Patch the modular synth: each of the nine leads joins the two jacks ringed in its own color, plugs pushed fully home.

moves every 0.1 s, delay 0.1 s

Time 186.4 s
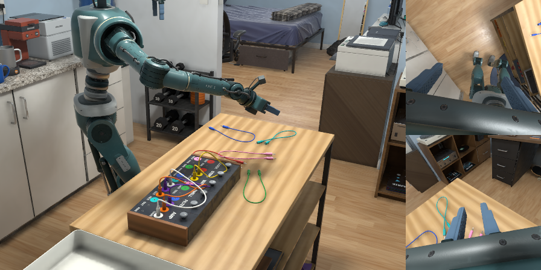C524 R573653649578550537544498410028e463602601 L446592803500600500537500407110e381547838

B492478540
B494482534
B495486526
B496490518
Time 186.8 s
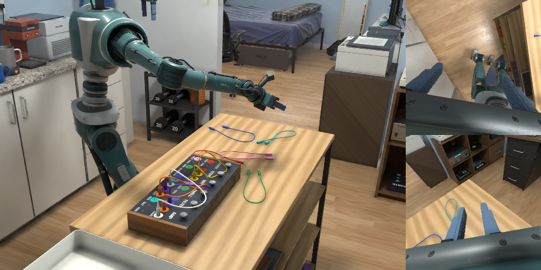C524 R580653661573550546554498416028e477602600 L436592799500600500548500412110e367547825

B498494511
hold
hold
hold
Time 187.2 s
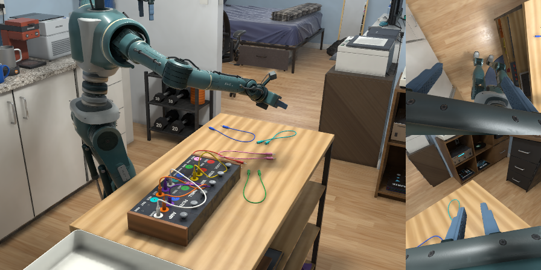C524 R582653664572550548556498417028e482602600 L434592798500600500550500413110e363547821

hold
hold
hold
R497504495498506504500
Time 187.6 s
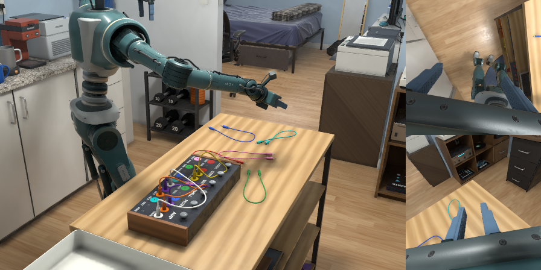C524 R582653664572550548556498417028e481602600 L434592798500600500550500413110e363547821

R495508489496512507500
R493511485495517509500
R490514480495521512500
R487516476495526515500
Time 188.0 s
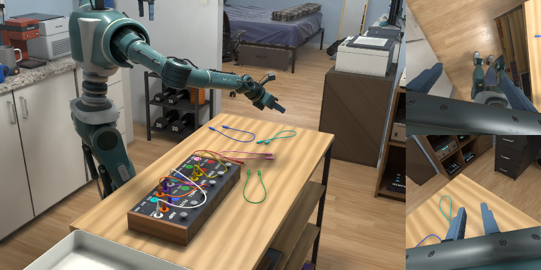C524 R579657659573560531540498409028e481602600 L434592798500600500550500413110e363547821

R486516475496528517500
R484517476498528518500
R483518476499528518500
R483518477501528518500
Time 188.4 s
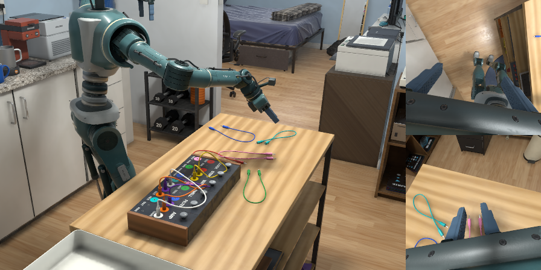C524 R573664649562578500501499400028e482604601 L434592798500600500550500413110e363547821

R482517478503528518500
R482516479505528518500
R482516480506528517500
R482516480508528516500
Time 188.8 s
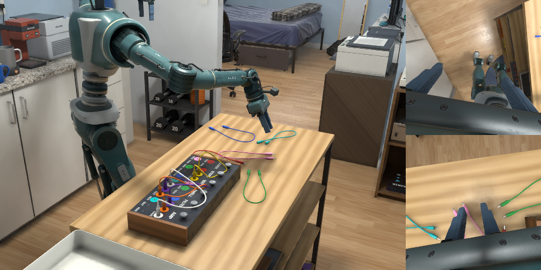C524 R566671639537592484461500408028e485608605 L434592798500600500550500413110e363547821

R481516481509528515500
R482515482511527514500
R483515483513528513500
R484515484514528511500
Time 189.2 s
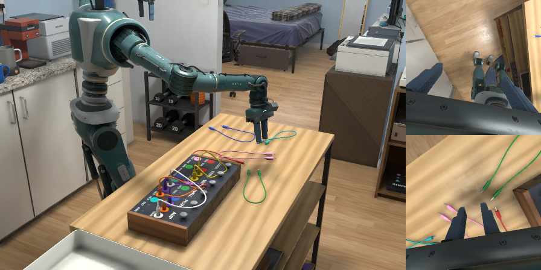C524 R558678631510599489427500431028e486610606 L434592798500600500550500413110e363547821

R484515485515528510500
R485514485515527508500
R486514485516528506500
R487513486517527504500
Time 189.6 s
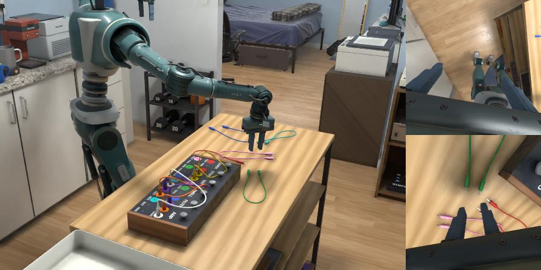C524 R551684625496599510406500466028e483610604 L434592798500600500550500413110e363547821

R489512486517526503500
R491510488515523502500
R493508492511517501500
R496505494507511500500
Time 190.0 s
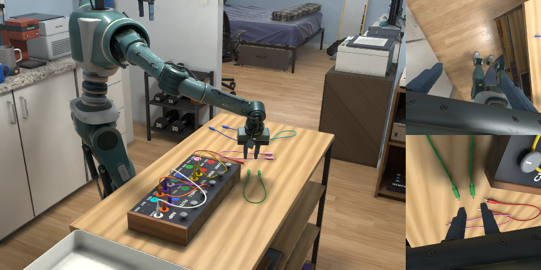C524 R547689619500594533400500502028e478607599 L434592798500600500550500413110e363547821

R498503497503506499500
hold
R499500501
hold
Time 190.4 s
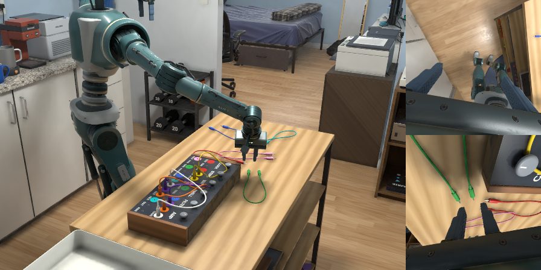C524 R546690618504593537400500510028e476605597 L434592798500600500550500413110e363547821

hold
R501512497495500501500e504506504
R503523494490501502500e507513509
R504528498490501501500
R502526502493500501500
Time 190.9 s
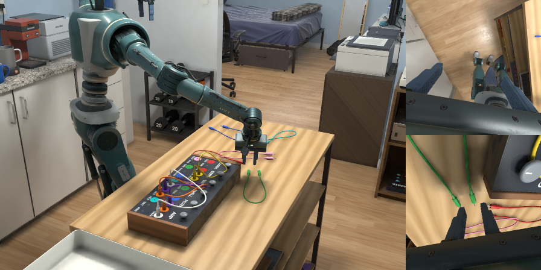C524 R546695617503595530401500510028e478608599 L434592798500600500550500413110e363547821

R501523504
R501518504
R500513504
R500509503
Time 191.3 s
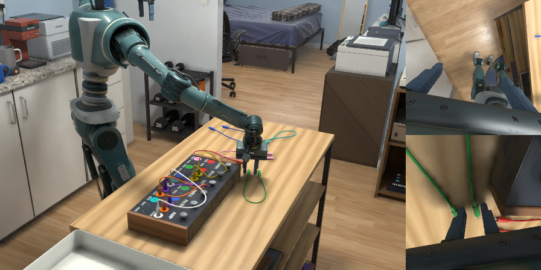C524 R547704618502597525401499510028e480615603 L434592798500600500550500413110e363547821

hold
R500504500
R500504500500500500473
hold
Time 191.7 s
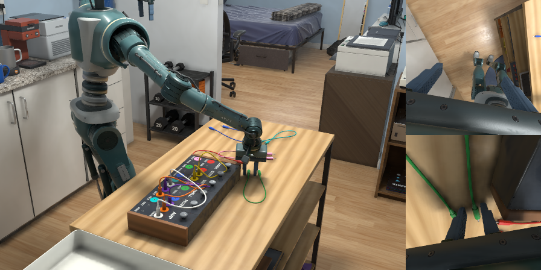C524 R547706619502597524401500511027e480616604 L434592798500600500550500413110e363547821

hold
hold
hold
hold
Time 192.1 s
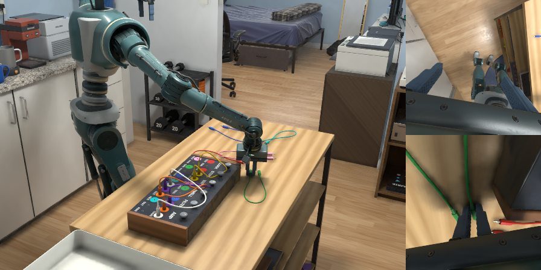C524 R548706619503597524401501511011e480616604 L434592798500600500550500413110e363547821

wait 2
R499492500
R500479500500499501500
R502465499497496500500
R500459499494493500500
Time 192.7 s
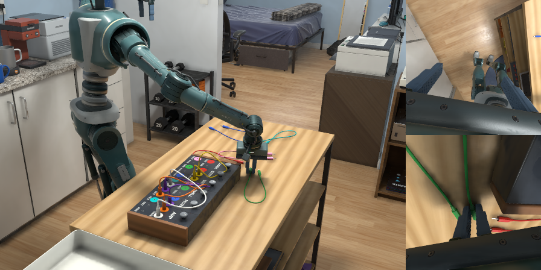C524 R548702619502597524401500510011e480614602 L434592798500600500550500413110e363547821

R500451499488489500500
R501447498484484500500
R502443498480480498500
R503442497478479497500
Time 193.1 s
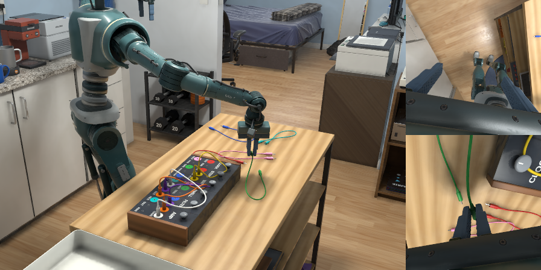C524 R548682618500600509400501494011e479603598 L434592798500600500550500413110e363547821

R503440497478479495500
R504440497479478494500
R505440498479478492500
R507439499480479490500
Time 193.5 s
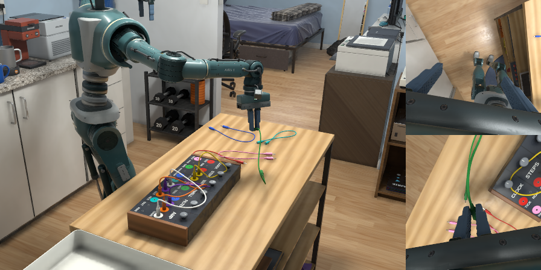C524 R549657617509597478407501463011e477595596 L434592798500600500550500413110e363547821

R507439499481479488500
R507439500482479487500
R507438501483478486500
R508438502484478484500
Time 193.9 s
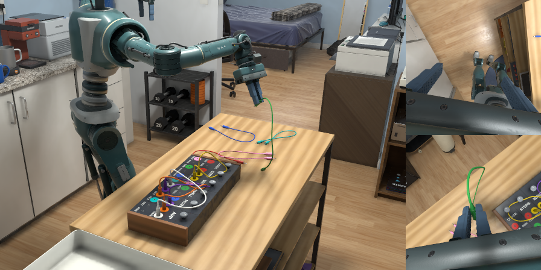C524 R552630617535584459423500436011e474589594 L434592798500600500550500413110e363547821

R508437503486478483500e479479491
R508437505487479482500e475480490
R508436505489478480500e469477490
R507437506490478480500e467478491
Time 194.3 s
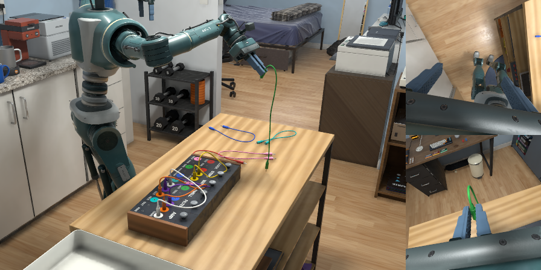C524 R555603619566562459448500415011e465581590 L434592798500600500550500413110e363547821

R506439506492479480500
R506443507494480481500
R504454506496484484500
R503467504498489488500
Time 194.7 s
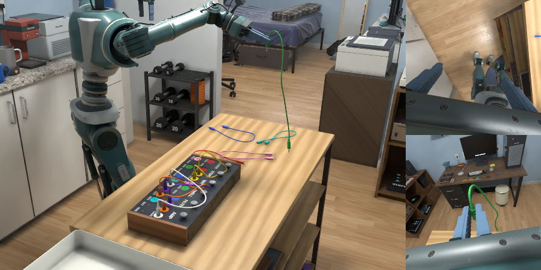C524 R558577621591535478476499403011e452573586 L434592798500600500550500413110e363547821

R502482502499494493500
hold
R500499500
hold
